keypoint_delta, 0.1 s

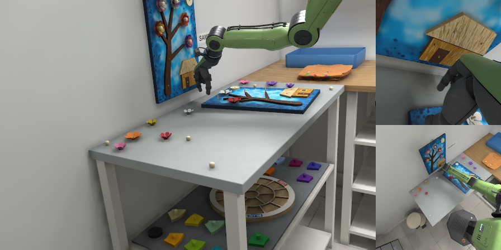R 31 316 1342, 0 100 0, -43 0 91, 30, tips 15 16 124, 15 78 125, 6 44 74, -10 40 66. Base. Camera 379, -3 32 95, 100 10 0

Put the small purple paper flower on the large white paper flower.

R500500500499500505503500497t500500500i500500500m500500500r500500499 B500500480
